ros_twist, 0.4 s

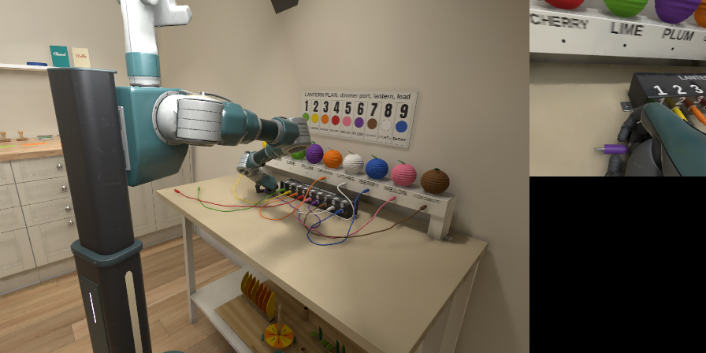R 649 -14 -4, 35 29 -89, 66 -75 1, 9, tips 18 30 106, 18 64 107, 6 43 74, -10 40 66, -22 39 60. Base. Camera -415 -600 442, 84 47 -29, 49 -87 2

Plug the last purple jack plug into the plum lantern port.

twist: {linear: {x: 0.000, y: 0.000, z: -0.001}, angular: {x: 0.00, y: 0.00, z: 0.00}}
gripper: {position: 0.002}
thumb: {thumb_x: 0.001, thumb_y: 0.009, thumb_z: 0.003}
index: {index_x: 0.000, index_y: -0.015, index_z: 0.001}
middle: {middle_x: 0.000, middle_y: 0.000, middle_z: 0.000}
ring: {ring_x: 0.000, ring_y: 0.000, ring_z: 0.000}
little: {little_x: 0.000, little_y: 0.000, little_z: 0.000}
cmd_vel: {linear: {x: 0.000, y: 0.000}, angular: {z: 0.000}}
